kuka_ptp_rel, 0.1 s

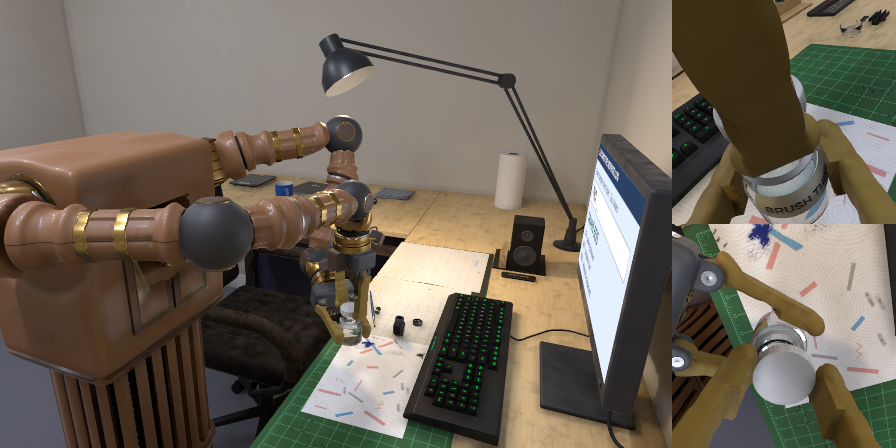R joints 93 -15 84 66 94 85 -158, 421 161 912, 0 0 -100, 85 -53 0, 38. L joints 109 38 11 127 119 -59 -30, 424 160 855, 67 -67 -32, -71 -71 0, 41. Torso joints 371. Camera 695 -581 1350, -36 87 -33, 93 38 0

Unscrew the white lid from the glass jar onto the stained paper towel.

R: PTP_REL {A1 0.04, A2 0.17, A3 0.00, A4 -0.07, A5 0.05, A6 0.02, A7 0.77}
R: GRIP(25.9)
L: PTP_REL {A1 0.92, A2 1.46, A3 -1.60, A4 -0.34, A5 -2.39, A6 0.51, A7 1.35}
L: GRIP(30.0)
